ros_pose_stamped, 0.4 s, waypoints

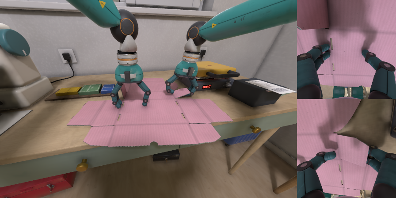R 594 -138 770, 0 13 -99, 5 -99 -13, 46, tips 0 -32 129, 12 31 131, -12 31 131. L 508 63 778, 2 0 -100, 4 -100 0, 80, tips 0 48 145, 12 -49 146, -12 -50 145. Base. Head 0 31. Camera 191 0 989, 85 0 -52, 0 -100 0
right_pose: {position: {x: 0.5937, y: -0.1379, z: 0.7696}, orientation: {x: -0.998, y: -0.024, z: 0.000, w: 0.063}}
right_gripper: {position: 0.0463}
right_thumb: {thumb_x: 0.0000, thumb_y: -0.0323, thumb_z: 0.1290}
right_index: {index_x: 0.0115, index_y: 0.0311, index_z: 0.1308}
right_middle: {middle_x: -0.0115, middle_y: 0.0311, middle_z: 0.1308}
left_pose: {position: {x: 0.5077, y: 0.0632, z: 0.7784}, orientation: {x: -1.000, y: -0.018, z: -0.008, w: 0.001}}
left_gripper: {position: 0.0799}
left_thumb: {thumb_x: 0.0000, thumb_y: 0.0476, thumb_z: 0.1452}
left_index: {index_x: 0.0115, index_y: -0.0491, index_z: 0.1458}
left_middle: {middle_x: -0.0115, middle_y: -0.0497, middle_z: 0.1455}
base: {forward: 0.0000, left: 0.0000, turn_left: 0.000}
head: {pan: 0.002, tilt: 0.548}

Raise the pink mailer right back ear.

right_pose: {position: {x: 0.5939, y: -0.1107, z: 0.8047}, orientation: {x: -0.994, y: -0.024, z: 0.002, w: 0.110}}
right_thumb: {thumb_x: 0.0000, thumb_y: -0.0322, thumb_z: 0.1291}
right_index: {index_x: 0.0115, index_y: 0.0306, index_z: 0.1311}
right_middle: {middle_x: -0.0115, middle_y: 0.0312, middle_z: 0.1307}
left_pose: {position: {x: 0.5075, y: 0.0648, z: 0.7646}, orientation: {x: -1.000, y: -0.015, z: -0.007, w: -0.006}}
left_gripper: {position: 0.0787}
left_thumb: {thumb_x: 0.0000, thumb_y: 0.0479, thumb_z: 0.1459}
left_index: {index_x: 0.0115, index_y: -0.0472, index_z: 0.1461}
left_middle: {middle_x: -0.0115, middle_y: -0.0472, middle_z: 0.1467}
base: {forward: 0.0001, left: 0.0001, turn_left: 0.000}
